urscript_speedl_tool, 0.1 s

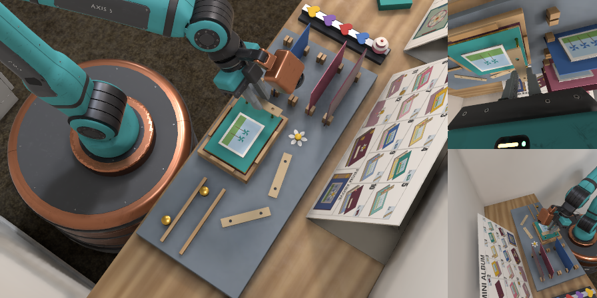R 23 1019 524, 42 86 -28, 55 0 83, 19. Base. Camera 1140, -5 93 37, 100 5 0

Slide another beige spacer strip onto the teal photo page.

speedl(in_tool([0.005, -0.001, 0.007, 0.06, -0.02, -0.01]), a=5)
rq_move(255)
set_base([0.000, 0.000, 0.00])
